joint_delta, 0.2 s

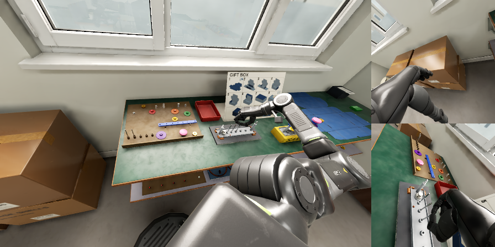R joints 128 129 -107 85 110 -78 -69, 198 -645 77, 7 4 -100, 91 40 8, 0, tips 18 38 105, 19 52 107, 7 45 63, -10 43 56, -22 42 51. L joints 111 66 -84 128 72 -83 63, 450 241 248, 0 0 -100, -100 0 0, 96, tips 15 12 123, 21 -106 124, 4 -106 125, -13 -107 122, -28 -104 102. Torso joints 196. Base. Head -46 41. Camera 120 -61 559, 42 -54 -73, -71 -70 10

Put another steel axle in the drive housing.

R504502490498499506494500t502514492i503488491m500499500r500500500l500500500 B500500500
